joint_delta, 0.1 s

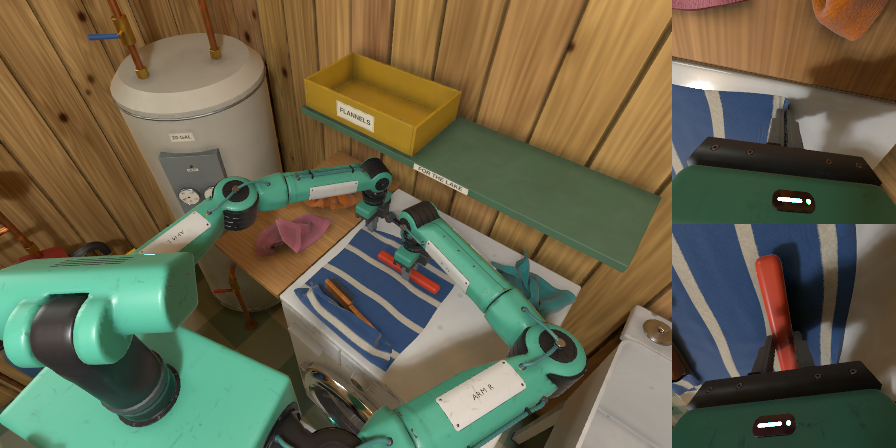R joints 83 42 -87 95 -96 89 -20, 620 -221 32, 0 -1 -100, 96 -28 0, 27. L joints 90 -8 -107 36 104 -80 -63, 746 -66 13, 0 0 -100, 96 -28 0, 2. Torso joints 577. Base. Camera 11 -306 899, 59 29 -75, 41 -91 -3

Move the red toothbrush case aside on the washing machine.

R498498500490500497490498 L497500499500499503499498 B500500500
